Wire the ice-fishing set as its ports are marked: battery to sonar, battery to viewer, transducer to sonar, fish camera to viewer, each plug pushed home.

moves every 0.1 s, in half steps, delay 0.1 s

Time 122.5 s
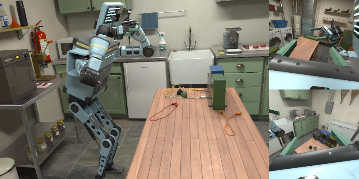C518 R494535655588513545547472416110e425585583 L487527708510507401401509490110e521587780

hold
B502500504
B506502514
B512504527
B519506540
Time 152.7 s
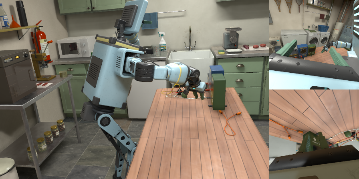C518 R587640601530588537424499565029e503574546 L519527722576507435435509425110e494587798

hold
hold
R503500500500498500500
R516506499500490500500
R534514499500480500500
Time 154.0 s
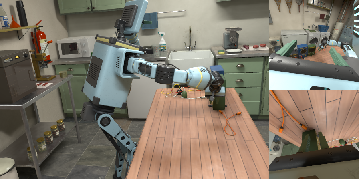C518 R610650600509587548402498521029e532583557 L519527722576508435435509424110e494587798

R548522497499472499500
R534516496499480499500
R519508497499488499500
R507504499
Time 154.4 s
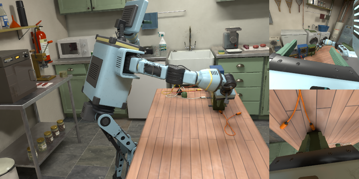C518 R620655600498587549400497500029e546589570 L519527722576508435435509424110e494587798

hold
hold
R506502497500512500500
R513504494500522500500
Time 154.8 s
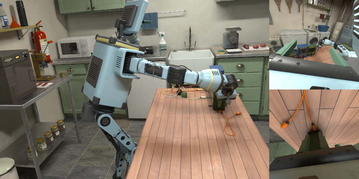C518 R621655600497587549400498498029e548589571 L519527722576507435435509425110e494587798

R516504491500528500500
R519506491500530500500
R520506492500530500500
R522506491500532500500
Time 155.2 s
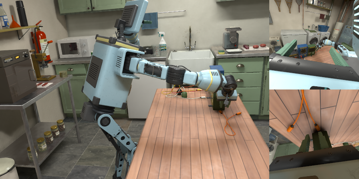C518 R624656598507587548401498517029e546589569 L519527722576507435435509425110e494587798

R522506491501532499500
R520506490501532499500e493494493
R519506491500532500500e495494494
R520506492500530500500e497494497
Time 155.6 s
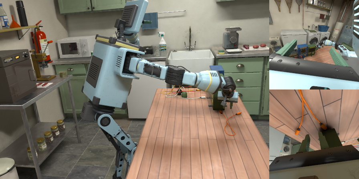C518 R629658597518587546408498540029e545589568 L519527722576507435435509425110e494587798

R520508492500530500500
R522506491500532500500
R522506491500532500500
R520506492499532499500
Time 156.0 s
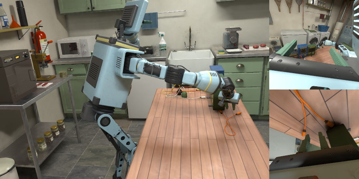C518 R634659595528587540420499560029e545588568 L519527722576507435435509425110e495587798

R520506492500530500500
R519506491500530500500
R519508491500532500500
R520508492500532500500
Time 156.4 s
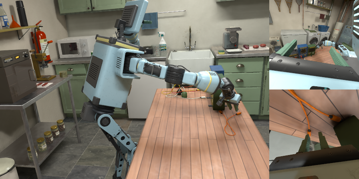C518 R638661593537588531436499577029e545588568 L519527722576507435435509425110e494587798

R522514494500528500500
R520522495500524500500
R513530496499516501500
R507534499
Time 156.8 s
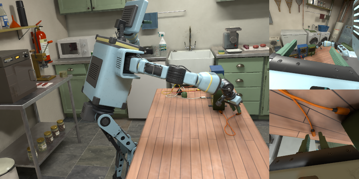C518 R642664592543588522454500589029e547589570 L519527722576507435435509425110e494587798

R503522500
R501508501
hold
hold
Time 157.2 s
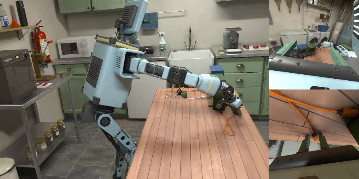C518 R643668592543588520457500590029e549591572 L519527722576507435435509425110e495587798

R501502501500500500471
hold
R500502500
hold
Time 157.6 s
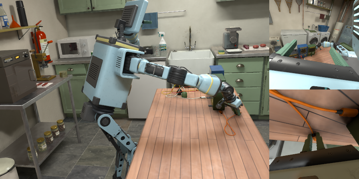C518 R643668592543588520457500590014e549591572 L519527722576507435435509425110e494587798

hold
hold
R497474500500502500500
R493442498
R486412497501504499500
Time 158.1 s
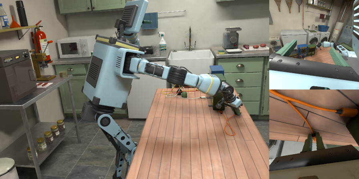C518 R643667592543588520457500590014e548590571 L519527722576508435435509425110e494587798

R473404500500508500500
R450418510500512500500
R427440523503516500500
R409468534503518500500
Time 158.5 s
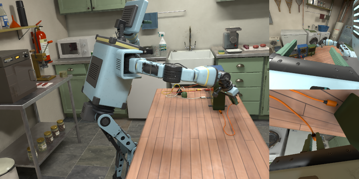C518 R637648592545588517463501593014e539584563 L519527722576507435435509425110e494587798

R400488539500518500500
R399500541500518500500
R400502542501518501500
R402504546501518501500
